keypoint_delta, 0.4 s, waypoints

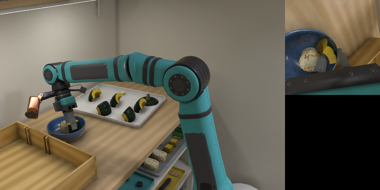R -280 603 1002, 26 91 -33, 56 -42 -71, 32. Base. Camera 668, 0 42 91, 100 -1 0

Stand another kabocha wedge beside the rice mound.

R497439512485503519486512515 B500500500
